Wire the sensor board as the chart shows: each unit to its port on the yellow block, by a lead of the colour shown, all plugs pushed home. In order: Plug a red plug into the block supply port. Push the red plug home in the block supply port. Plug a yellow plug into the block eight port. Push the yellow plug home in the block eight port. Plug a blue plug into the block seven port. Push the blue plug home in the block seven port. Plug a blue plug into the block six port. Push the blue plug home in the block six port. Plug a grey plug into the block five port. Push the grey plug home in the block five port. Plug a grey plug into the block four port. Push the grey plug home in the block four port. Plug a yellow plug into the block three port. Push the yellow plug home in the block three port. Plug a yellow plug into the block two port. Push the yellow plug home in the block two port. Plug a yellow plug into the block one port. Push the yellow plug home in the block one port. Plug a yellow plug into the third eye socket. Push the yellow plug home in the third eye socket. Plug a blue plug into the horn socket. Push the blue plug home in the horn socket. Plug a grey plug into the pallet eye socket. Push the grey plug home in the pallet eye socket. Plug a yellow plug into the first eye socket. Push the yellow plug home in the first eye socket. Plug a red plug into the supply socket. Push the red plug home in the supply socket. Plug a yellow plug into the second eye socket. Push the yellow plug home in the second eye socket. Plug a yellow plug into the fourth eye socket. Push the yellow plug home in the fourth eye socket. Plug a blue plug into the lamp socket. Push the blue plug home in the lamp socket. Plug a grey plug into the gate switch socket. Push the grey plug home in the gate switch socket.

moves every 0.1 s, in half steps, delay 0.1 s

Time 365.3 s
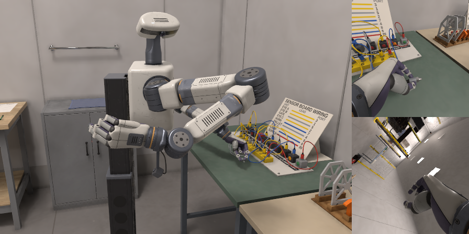C517 R444568442420475555445492417012t515528625i515566625m506544574r490540566l478539559e557548482 L581666606508579439401500487003t516465624i516440625m507455563r490458556l478458551e502615694

L420474553518524493500
L427470560528516492500
L439466569531514492500
L454462576531512489500
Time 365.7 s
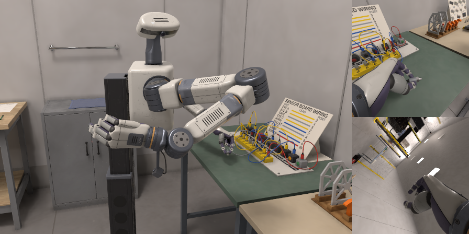C517 R444568442420475555445492417012t515528625i515566625m506544574r490540566l478539559e557548482 L564660618503587451400505503002t516465624i517440625m507455563r490457556l478458551e492600707

L471456582533512488500
L487454583533512490500
L501452586533512490500t501486495i501513495
L512452584533512490500t500492498i500508498
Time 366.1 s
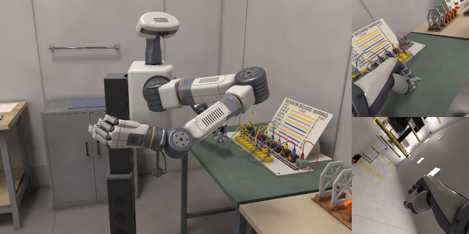C517 R444568442420475555445492417012t515528625i515566625m506544574r490540566l478539559e557548482 L559651637507596473402511514002t516465624i517440625m507455563r490457556l478458551e483583714

L520452581534512489500t500494498i500506498
L530454577533512488500
L540454575533510488500t501493498i501507498
L550456571533510490500
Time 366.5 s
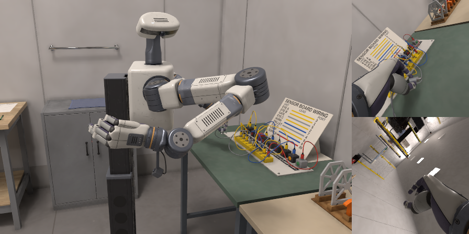C517 R444568442420475555445492417012t515528625i515566625m506544574r490540566l478539559e557548482 L564641655515599496405515526003t516466624i516440625m507455563r490457556l478458551e477571716

L556458568533512490500
L560460564533512488500
L564460563534512486500t500491497i501509497
L569464561534510489500t500490497i502511497
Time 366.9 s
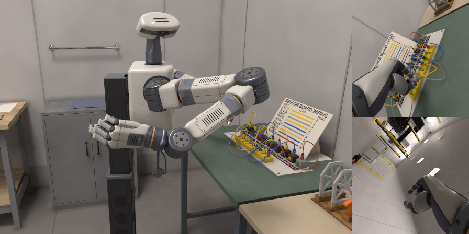C517 R444568442420475555445492417012t515528625i515566625m506544574r490540566l478539559e557548482 L577632670523596518409515537003t517465624i516440625m507455563r490457556l478458551e477569717

L572470559534510489500t500488496i502512496
L573476557533512488500t500486496i502514495
L577480556533512488500t500485495i502515494
L582486554535512488500t501484494i503516494e545522492
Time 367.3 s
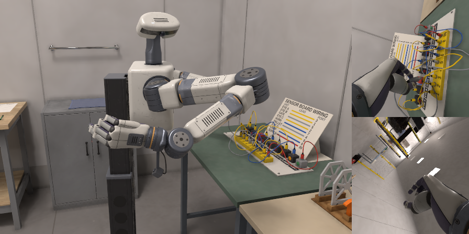C517 R444568442420475555445492417012t515528625i515566625m506544574r490540566l478539559e557548482 L593625683533586538413512548002t517465624i516440625m507455563r490457556l478458551e483573716

L582492549534512486500
L586500547533512488500
L586510545533510488500
L586520542533510488500
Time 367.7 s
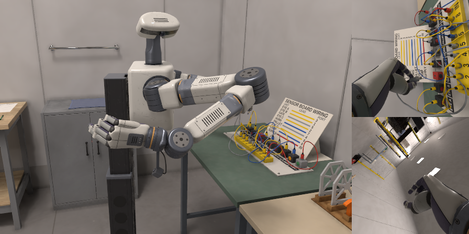C517 R444568442420475555445492417012t515528625i515566625m506544574r490540566l478539559e557548482 L611624695544572554419507558002t517465624i516441625m507455563r490457556l478458551e493579713

L585534538533512488500
L572548530526508492500
L558562522514504494500
L539564514
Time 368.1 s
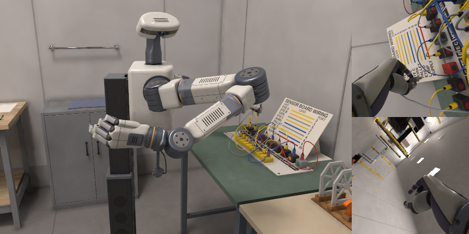C517 R444568442420475555445492417012t515528625i515566625m506544574r490540566l478539559e557548482 L628631702552557564423500563002t517465624i516441625m507455563r490457556l478458551e505587708

L521560507
L508548503
L503536503t500487496i502513495
L501522501t499492498i501508497
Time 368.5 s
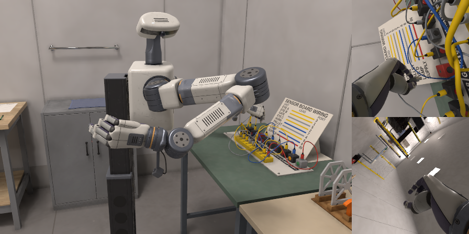C517 R444568442420475555445492417012t515528625i515566625m506544574r490540566l478539559e557548482 L633643704553556564423500564002t517465624i516441625m507455563r490457556l478458551e511594703

Lt499494499i500507498
hold
Lt500493498
Li501507498
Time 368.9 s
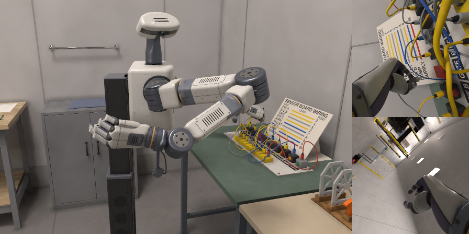C517 R444568442420475555445492417012t515528625i515566625m506544574r490540566l478539559e557548482 L633644704553556564423500564003t517466625i516440625m507455563r490457556l478458551e511595702

hold
hold
hold
L500514500
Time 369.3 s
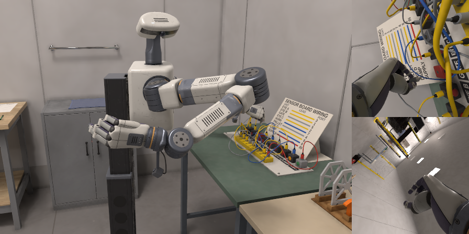C517 R444568442420475555445492417012t515528625i515566625m506544574r490540566l478539559e557548482 L633644704553556564423500564003t517466624i516440625m507455563r490457556l478458551e511595702

L503530500
L503542500
L503544500
L501544501
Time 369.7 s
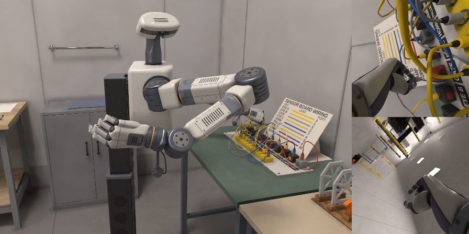C517 R444568442420475555445492417012t515528625i515566625m506544574r490540566l478539559e557548482 L633651704553556564423500564003t517466624i516440625m507455563r490457556l478458551e512598701

L503538500
L500530500
L500524500
L500518500
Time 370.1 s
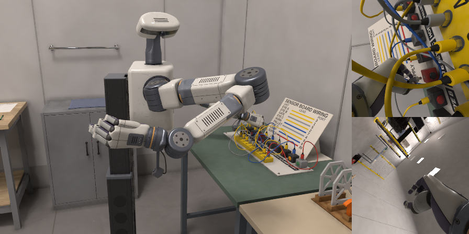C517 R444568442420475555445492417012t515528625i515566625m506544574r490540566l478539559e557548482 L633659704553556564423500564003t517466624i516440625m507455563r490457556l478458551e513603697

L500512500
L500508500
L500506500
hold
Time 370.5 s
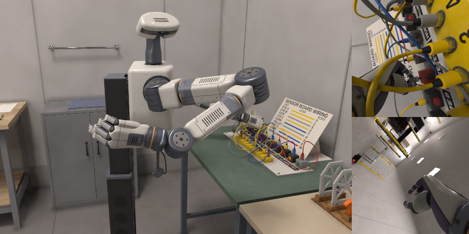C517 R444568442420475555445492417012t515528625i515566625m506544574r490540566l478539559e557548482 L634661704553556564423500564003t516466624i516440625m507455563r490457556l478458551e513605696

L500504500
Lt500492497i501509497
Lt501490497i502511496
Lt501488496i502513495
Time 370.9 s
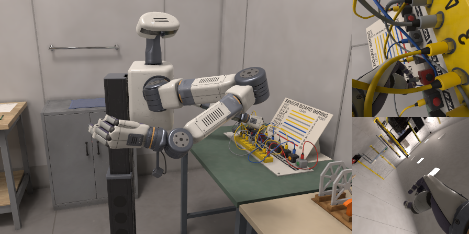C517 R444568442420475555445492417012t515528625i515566625m506544574r490540566l478539559e557548482 L634661704553556564423500564003t516465624i516440625m507455563r490457556l478458551e513605696

Lt501486496i502514495
Lt502484495i503515495
Lt502484494i503516494
hold
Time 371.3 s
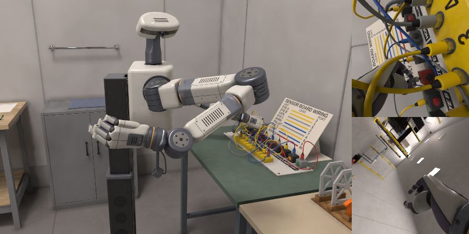C517 R444568442420475555445492417012t515528625i515566625m506544574r490540566l478539559e557548482 L634661704553556564423500564002t516465624i516440625m507455563r490457556l478458551e513605696

L500506503
L500508503
L500510503
L500510503
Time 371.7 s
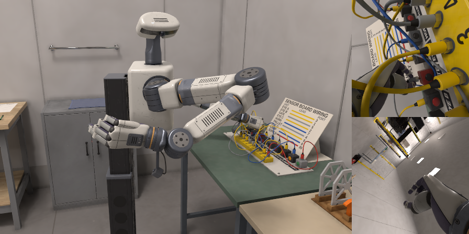C517 R444568442420475555445492417012t515528625i515566625m506544574r490540566l478539559e557548482 L634661704553556564423500564002t516464624i516440625m507455563r490457556l478458551e513605696

hold
hold
Lt501492498i501509497
L500502503t501500500i500501500
L500494503t500502500i500498500
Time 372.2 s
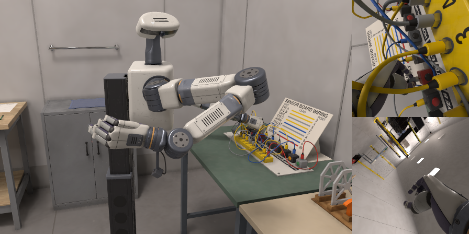C517 R444568442420475555445493417012t515528625i515566625m506544574r490540566l478539559e557548482 L634662704553556564423500564002t516465624i516440625m507455563r490457556l478458551e513605695

L500482503t500503500i500497500
L500474503
L500474503
L500484500
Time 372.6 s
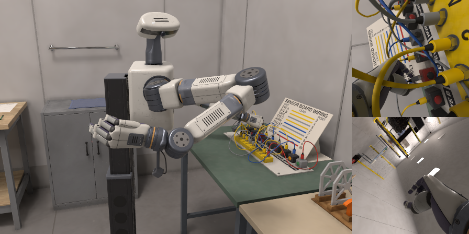C517 R444568442420475555445492417012t515528625i515566625m506544574r490540566l478539559e557548482 L633659705553556564423500564007t516468624i516437625m507455563r490457556l478458551e513603697

Lt500502500m500501504r500500503l500501503
Lt499503500i499499500r500501504
Lm499501508r500502507l501502506
Li500499500l501501503
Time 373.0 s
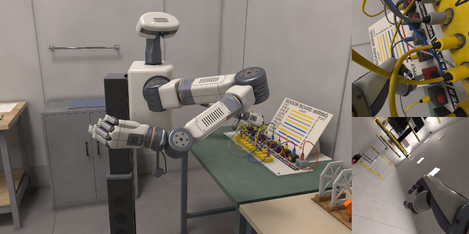C517 R444568442420475555445492417012t515528625i515566625m506544574r490540566l478539559e557548482 L633657705553556564423500564008t516469624i515436625m507456566r490458558l478459553e513602698

Lr500499503l500500503
Lt500496500i501505500m500500504r500500504l500501503
L501500501i500504500r500501503
L503500503i500505500
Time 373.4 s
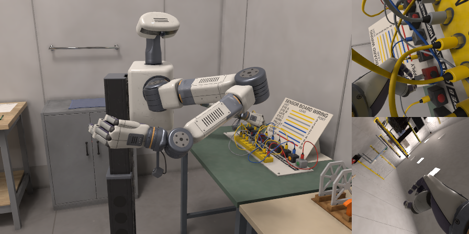C517 R444568442420475555445492417012t515528625i515566625m506544574r490540566l478539559e557548482 L633657705553556564423500564009t515470624i516436625m506457572r490459564l478460558e513602698

Lt500497500i500505500
Lt499497500i500505500
L499504499t500497500i501505500
L499508499t500497500i501505500
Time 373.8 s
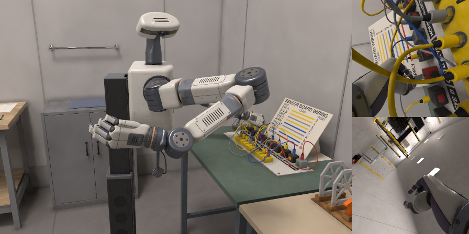C517 R444568442420475555445492417012t515528625i515566625m506544574r490540566l478539559e557548482 L634657705553556564423500564001t515466624i516442626m506457574r490460566l478461559e513602698

L499510499t500497500
L497514500t500498499i500504498
L497518500t502491497i502511496m500500498r500500498l501499499
L497522500t503484494i503517492m500500497r500500497l501499497
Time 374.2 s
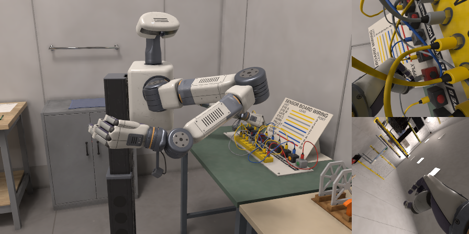C517 R444568442420475555445493417012t515528625i515566625m506544574r490540566l478539559e557548482 L634658705553555564423500564000t514464624i516444626m506457574r490460566l478461559e513603697

L497522500m500500497r500500497
L499524501t502484494i503518492m500500497r500500497l501500497
Lt503484494i504519492m500500497r500500497
Lm500500497r500500497l500500498
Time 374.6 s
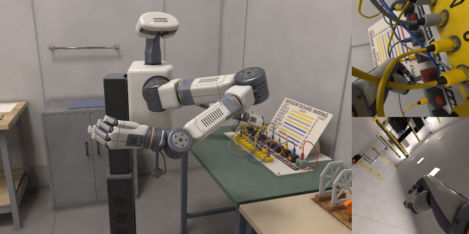C517 R444568441420475555445493417012t515528625i515566625m506544574r490540566l478539559e557548482 L633659704554555564423501564000t514463623i516445625m506457571r490460563l479460556e513604696

Lm500500497r500500497l500500498
hold
Lm500500498r500500498l500500498
L499512504t502490496i502512495m500500501r500499500l500500501
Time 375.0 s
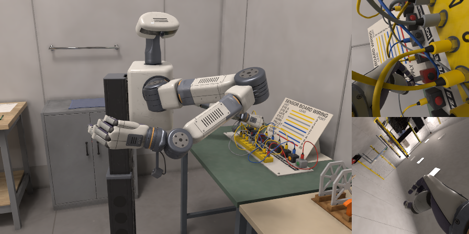C517 R444568441420475555445493417012t515528625i515566625m506544574r490540566l478539559e557548482 L634659704554555564423501564000t514462623i516445625m506456567r490460559l479460553e513605696

L497508503t501501500i500500499m500499503r500500504l501501502
L496504501t501508501i499491500m500500505l500501505
L493500499t501510501i499490500m500500503l500500504
L492492491i499491500m500500502r500500502
L487482484t500504500m500500502r500500502l500500502
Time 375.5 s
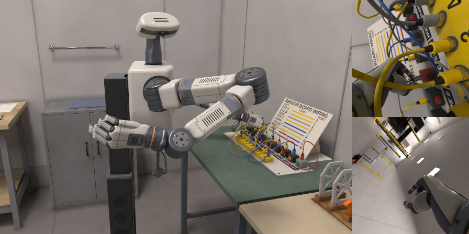C517 R444568442420475555445492417012t515528625i515566625m506544574r490540566l478539559e557548482 L633659704553556564423500564009t515470624i515436625m506456571r490460563l479461558e512604697

L480470472t500501500i500499500r500500502
L472454463i500501500m500500502r500500502
L471432453
L471416450t500499500e480460528
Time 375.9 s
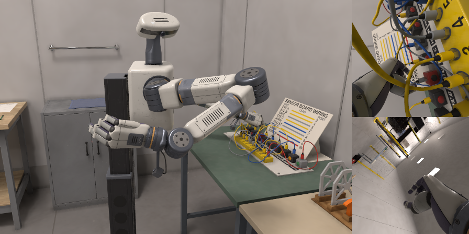C517 R444568442420475555445492417012t515528625i515566625m506544574r490540566l478539559e557548482 L629653699553556564423500564012t515472624i515434625m506456573r490460565l478461559e508602700

L476410445
L478414438
L474430425
L471444411
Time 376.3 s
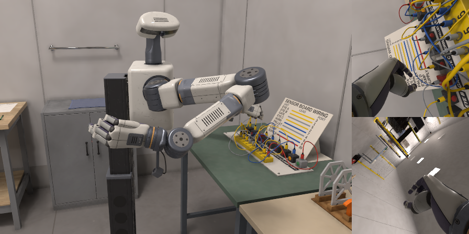C517 R444568442420475555445492417012t515528625i515566625m506544574r490540566l478539559e557548482 L622633685553556564423500564011t515472624i515434625m507456574r490460566l478461559e505595705

L467462401
L466476396
L464484395
L466486399e533522473
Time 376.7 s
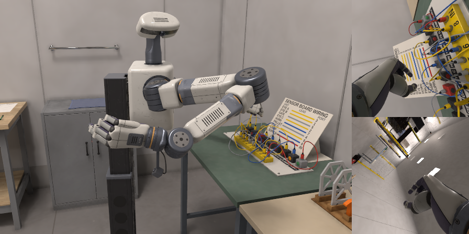C517 R444568442420475555445492417012t515528625i515566625m506544574r490540566l478539559e557548482 L615625664553556564423500564011t515471624i515434625m507456574r490460566l478461559e509599701

L470488409
L477488430
L486494460
hold
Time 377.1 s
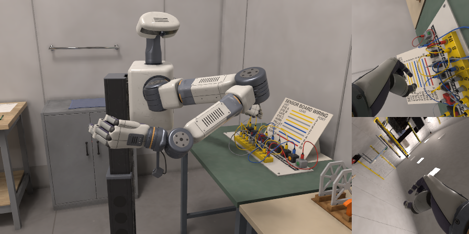C517 R444568442420475555445492417012t515528625i515566625m506544574r490540566l478539559e557548482 L609623648553556564423500564011t515471624i515434625m507456574r490460566l478461559e514602697

L500500500
hold
hold
hold
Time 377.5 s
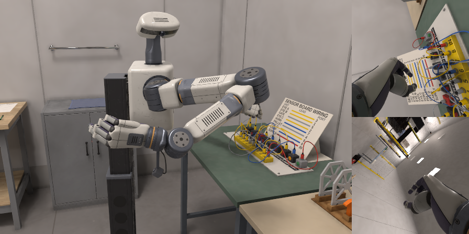C517 R444568442420475555445492417012t515528625i515566625m506544574r490540566l478539559e557548482 L609623646553556564423500564011t515471624i515434625m507456574r490460566l478461559e515602696

hold
hold
hold
hold
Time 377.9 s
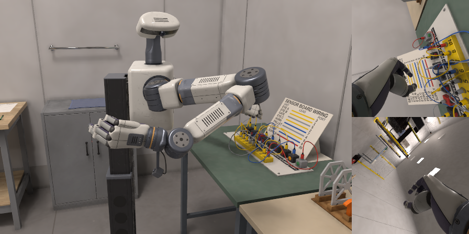C517 R444568442420475555445492417012t515528625i515566625m506544574r490540566l478539559e557548482 L609623646553556564423500564011t515471624i515434625m507456574r490460566l478461559e515602696

hold
hold
hold
hold
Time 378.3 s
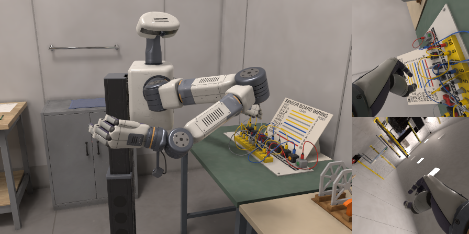C517 R444568442420475555445492417012t515528625i515566625m506544574r490540566l478539559e557548482 L609623646553556564423500564011t515471624i515434625m507456574r490460566l478461559e515602696

done
